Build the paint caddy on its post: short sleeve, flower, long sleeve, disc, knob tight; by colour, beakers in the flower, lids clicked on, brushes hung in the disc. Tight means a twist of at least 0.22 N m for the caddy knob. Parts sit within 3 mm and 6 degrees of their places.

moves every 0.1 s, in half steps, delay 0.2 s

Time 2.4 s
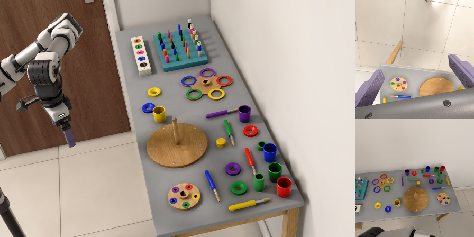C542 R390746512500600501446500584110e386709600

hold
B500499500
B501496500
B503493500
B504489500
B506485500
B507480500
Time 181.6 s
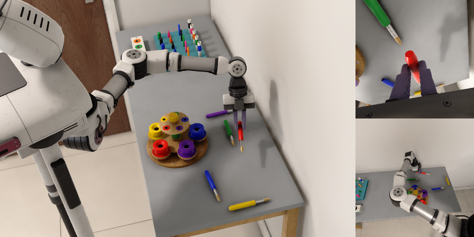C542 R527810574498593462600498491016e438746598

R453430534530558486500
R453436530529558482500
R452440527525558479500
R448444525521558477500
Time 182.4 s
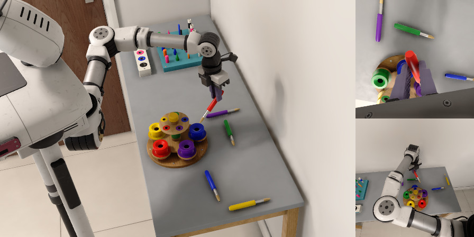C542 R507783587509600502559496419016e412725602

R442458512508558469500
R442460512505558468500
R440460510501558468500
R436464507497558467500
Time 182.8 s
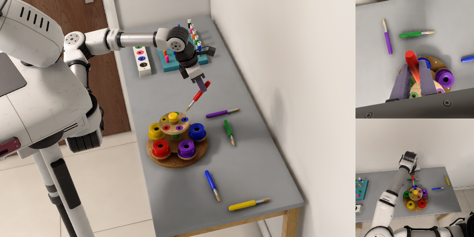C542 R496774590532595503521496402016e388730602

R433468505495558467500
R425476499490560468500
R420486495488560470500
R415498486484558471500
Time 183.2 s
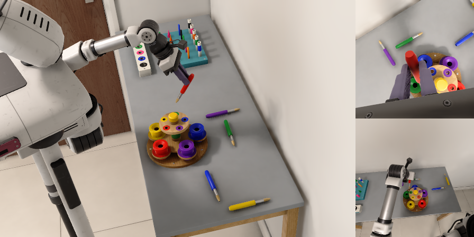C542 R483766591551585484479495402016e367747597

R410504479482558473500
R405510474477560477500
R401512472475560478500
R403516470476556482500e490554472
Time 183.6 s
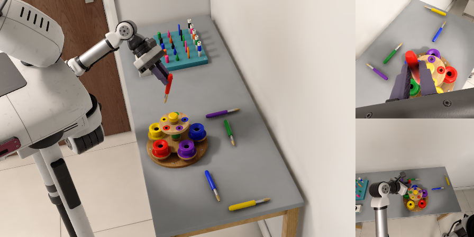C542 R465764589555570454441494420016e358768589

R411520469478548487500e477522475
R443522472485532494500e472494482
R477524475492516499500e477480491
R496518483498508502500e484484496
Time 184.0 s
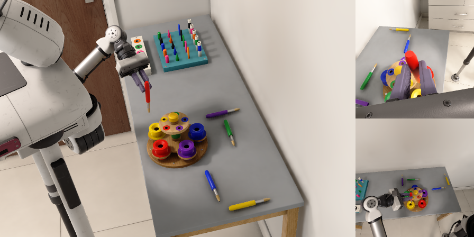C542 R446767583541553426414494449016e354779583

Re494492499
hold
hold
R521500493500500502500
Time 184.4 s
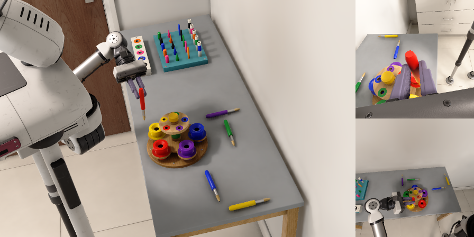C542 R443770580535549421411493456016e351777581

R544500486
R570500478500500502500
R583502471500498502500
R577510473
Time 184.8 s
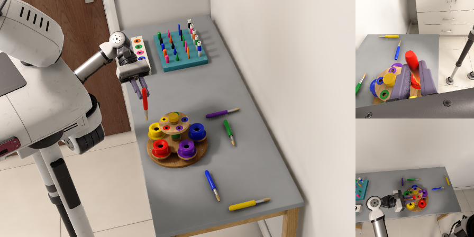C542 R447770579535550420411492456016e353776583

R557520480498498502500
R532530490
R511536495
R496538497
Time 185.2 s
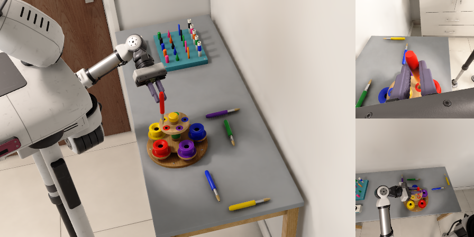C542 R460772574534550421411491456016e362777589

R492538497
R494538497502500498500
R494540497505502495500e490518484
R494538497505502491500
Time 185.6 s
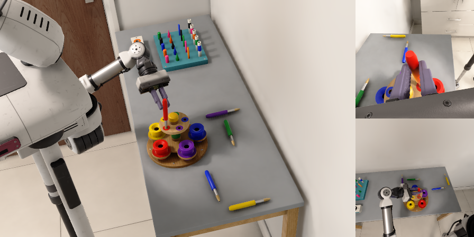C542 R462780573535549420411491455016e362781587

R494536497506500489500
R496522499
R498508500503500496500
hold
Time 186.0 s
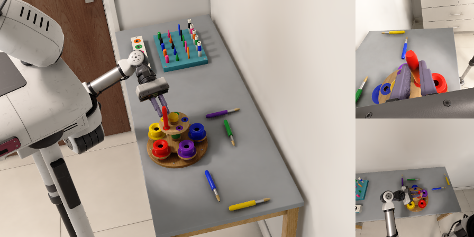C542 R461787572537550421411496456016e360787583

hold
R500500500500500500514
hold
hold
hold
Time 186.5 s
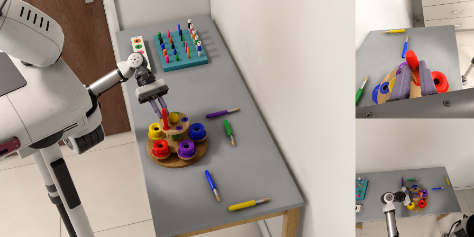C542 R461789572538550422411499455016e359788582

hold
hold
hold
hold
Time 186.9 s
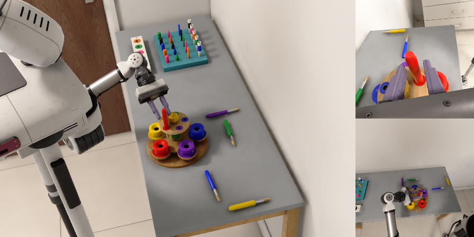C542 R461789572538550422411499455030e359788582

hold
hold
hold
hold
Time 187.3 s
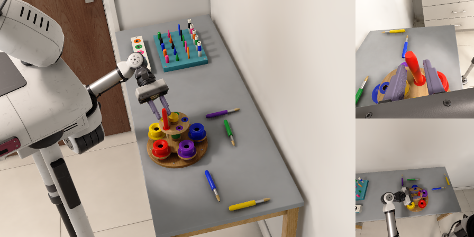C542 R461789572538550422411499455030e359788582

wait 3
R492486513
R488472529502502502500
R491472547511512506500
R502480559521526509500e544426561
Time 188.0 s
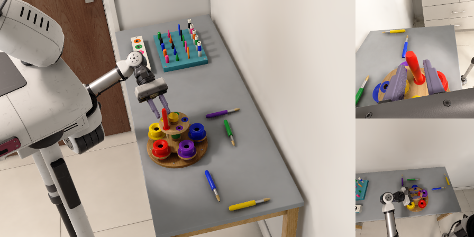C542 R460787574538550422410499455030e359787582

R513494566533540511500e562386576
R521506568541548512510e570358573
R527514564545552508500e573350557
R530518561546552505500e577364541
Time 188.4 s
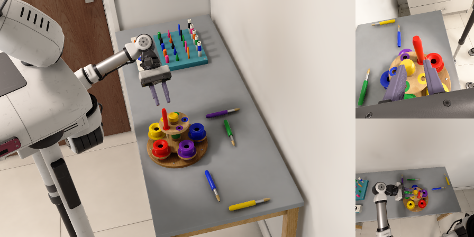C542 R460784584523562425404499470030e367772593

R533522555546552501500e573386525
R535528549547552497500e567410514
R540532544546552490500e555446508
R541536540544552486500
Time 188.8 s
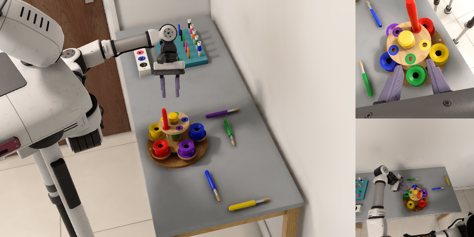C542 R466787597495583445400499507040e382745602

R542540534543552482500
R542542532541552480500
R544542529540552475500
R546542529538552473500
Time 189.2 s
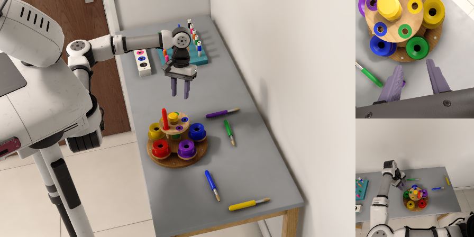C542 R476795606490598481412500547040e392738604

R549542527535552469500
R551542525531552466500
R553544524528550462500
R555546522524550459500
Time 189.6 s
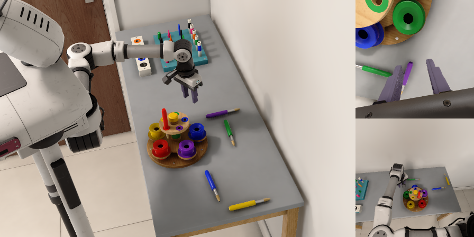C542 R486804612507599507435499576040e391741604

R557550522518550458500
R554552520516548460500
R536552513510532471500
R516546504504514484500
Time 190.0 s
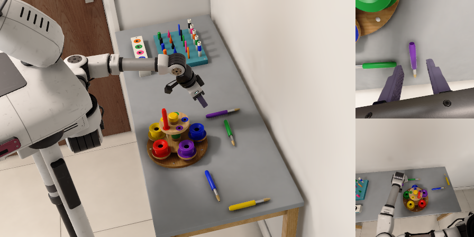C542 R497814616538591514467500594040e385752603

R504528501
hold
hold
hold
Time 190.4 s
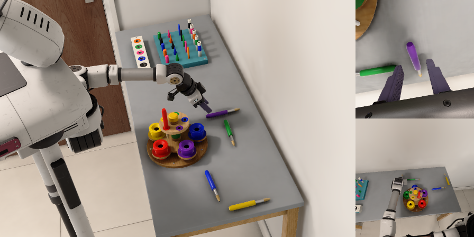C542 R501821617549587512477499597040e382762601

R506514501498500500500
R514528502
R520540501
R522540503500502500500
R520534503
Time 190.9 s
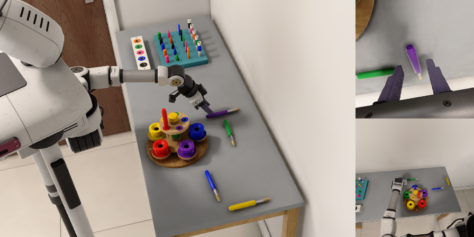C542 R502825618549587511477500597040e383763601

R514526504
R508514501
hold
hold
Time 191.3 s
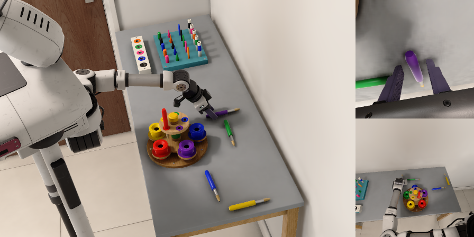C542 R506832618549587511478500597040e388767601

R500498500500500500469
hold
R500500500
hold
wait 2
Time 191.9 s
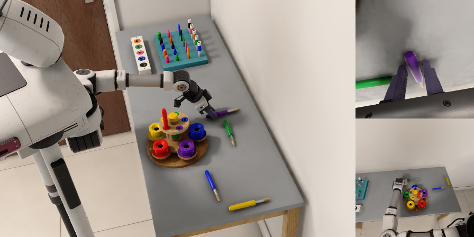C542 R506832618549587511478500597020e388767601

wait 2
R500480500e498498500
R498460500499496504500
R492440503495482520500
R484434502489466535500
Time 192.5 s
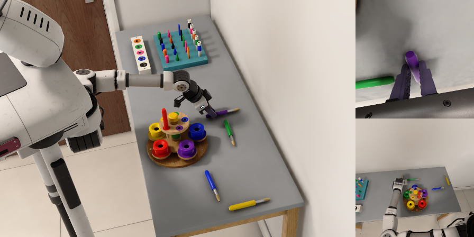C542 R506831618549587511478500597016e388767601

R478432501486456544500
R474436496481454546500
R473438494478452543500
R475440490474452541500
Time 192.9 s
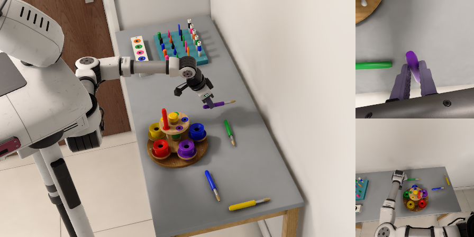C542 R504819618532594513462500593016e396754604

R478442487472454540500
R480444483468454538500
R481444479465454533500
R484444473463454531500e546480492
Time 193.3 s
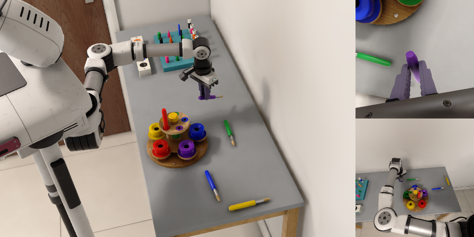C542 R498805616497600500431498573016e410743605

R484444469462454529500e536458489
R487444464458454526500e528458490
R488444460456454522500e513464492
R490444454455454518500e498488500
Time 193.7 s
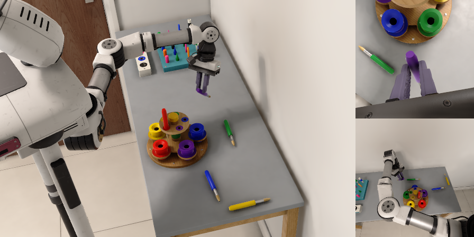C542 R495793611479593471412495547016e419737603

R493440452452454513500e481506505
R497434451450458511500e471514506
R497430449450470509500
R495432449452484507500
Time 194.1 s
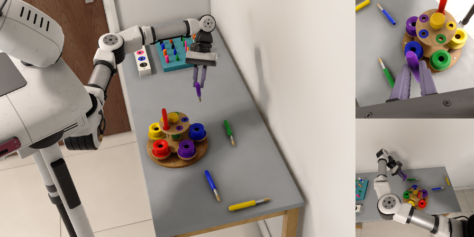C542 R493781602483576437402493518016e419733603

R495460453467494503500
R497492463484498502500
R499506480494498501500
hold
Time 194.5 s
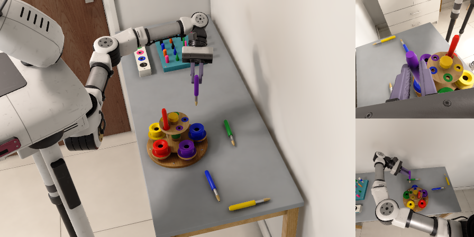C542 R492769592490552415401491506016e415737604

R500502500
hold
R498500498
R488500486
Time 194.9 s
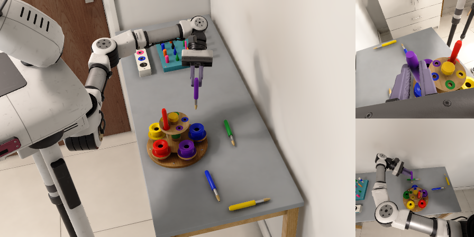C542 R491770589490550414401490505016e413738604

R476500472
R460500454e443490502
R448498438e431488500
R443500433e428490498
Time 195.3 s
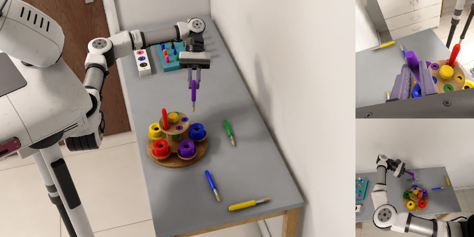C542 R488770585490550414401490506016e410738604

R447502436498502500500e434494495
R462514454e454500495
R477526475
R489532490500500500500
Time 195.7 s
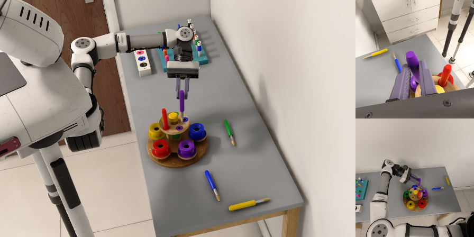C542 R477771572490550414401490506016e396736604

R494534497
R494534499
R494536501
R494536501501500496500
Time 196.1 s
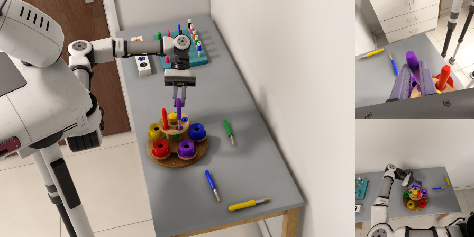C542 R475777570490550414401490506016e392738604

R496538501499500494500e488518498
R496536499499500490500
R494532499500500488500
R496518499
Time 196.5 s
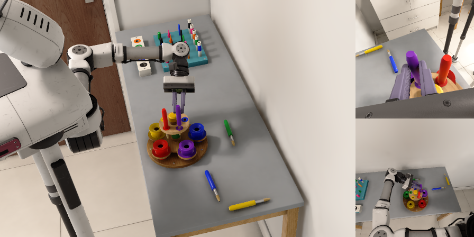C542 R474785571492550414400494506016e390743604

R498508500501500496500
hold
hold
R500500502500500500514
hold
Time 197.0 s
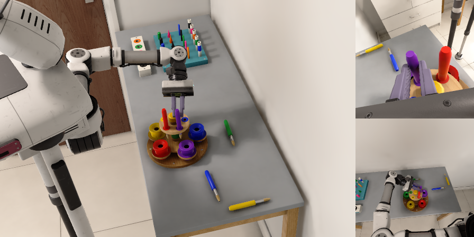C542 R473788570494550414400499506016e388746603

R500500500
hold
hold
hold
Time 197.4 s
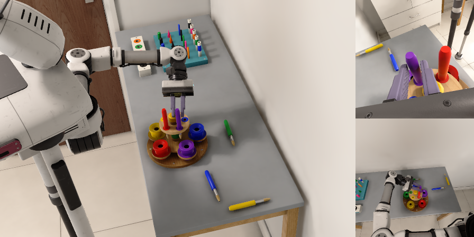C542 R473788571494550414400499506028e388746603

hold
hold
hold
hold
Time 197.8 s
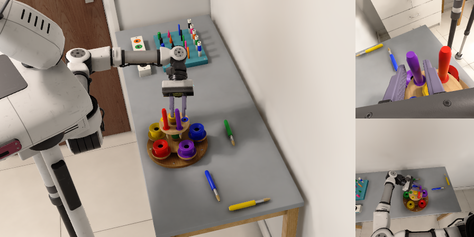C542 R473788571494550414400499506030e388746603

hold
hold
hold
hold
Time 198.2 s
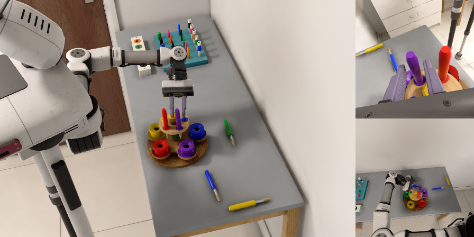C542 R473788571494550414400499506030e388746603

hold
hold
hold
R500486514
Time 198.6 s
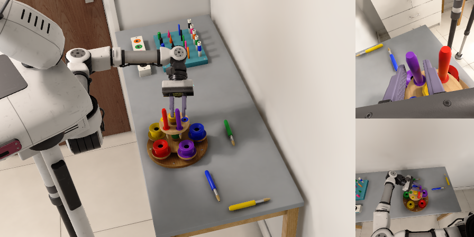C542 R473788571494550414400499506030e388746603

R504470529500496500500
R519456535506482501500
R536452531512464500500
R550452519516448500500e464446487
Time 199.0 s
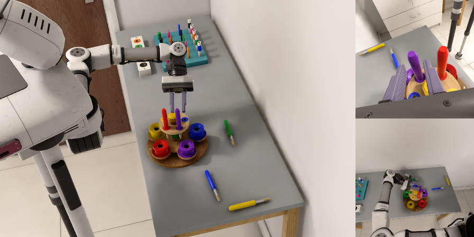C542 R474784574496550414400499504030e388745603

R558458506518438503500e452434479
R561470495517434507500e457428476
R561480484517432508500
R554492477517432510500
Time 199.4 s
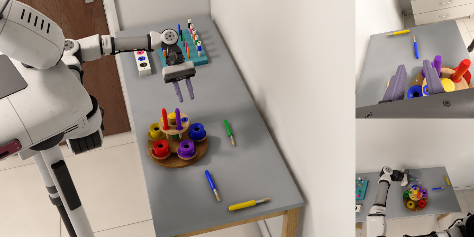C542 R484775577525561425406499467030e382734601

R544502474515438510500e478436473
R527504482509460505500e483492492
R511502492e486544510
Re490570517
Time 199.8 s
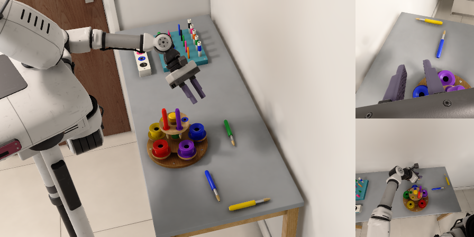C542 R494774573549571449429499430030e376719595

R500500500e495576518
Re502580516
Re502584514
Re508584511
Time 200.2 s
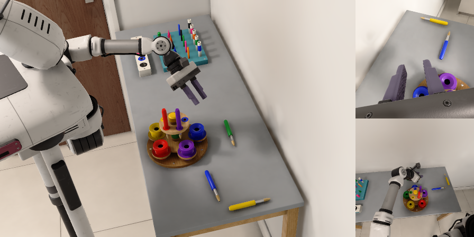C542 R495774572551571451431499428030e374731598

Re511584510
Re513588506
Re518586503
R500502500500498500510e522584499
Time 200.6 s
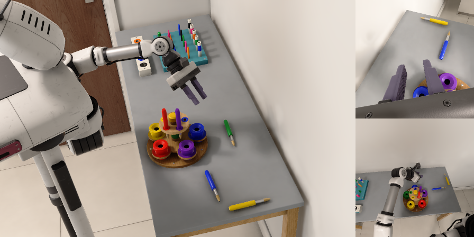C542 R495774572551571451431499428030e375748600

R509504491503484505500e518552499
R521512479507458511500
R529516470510440516500
R525520467510436518500
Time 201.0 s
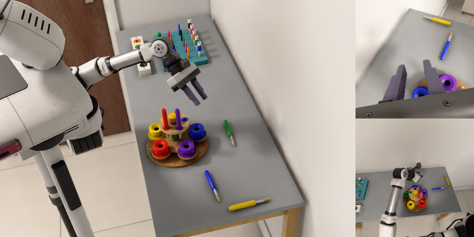C542 R496775571553573456437499422030e379763600

R523522469506436517500
R519526468503434519500
R515528468501432520500
R511530467499434520500e590428505
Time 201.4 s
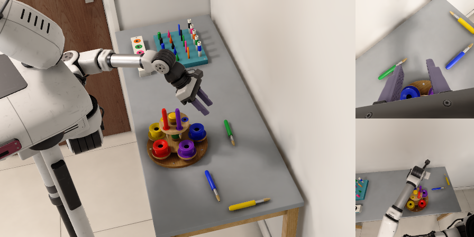C542 R501779565557581486478499403040e382747602

R505534468497434520500e597446502
R500536470495432520500e601460498
R496538471493432519500e602468492
R492540471489434519500
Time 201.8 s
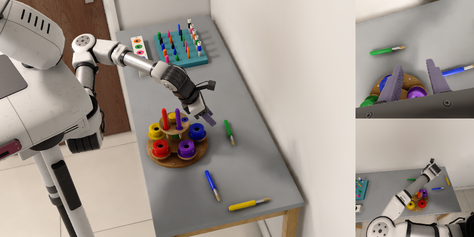C542 R503786559545589511524500403040e399732603

R490542470487434518500
R488542468486434516500
R489544466486434514500
R489544464484434514500
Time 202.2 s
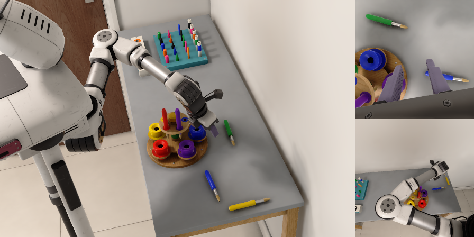C542 R502794552525594521566499425040e418728601

R489546464482434512500
R489546462480434509500
R490548460481434505500
R490550458481434503500
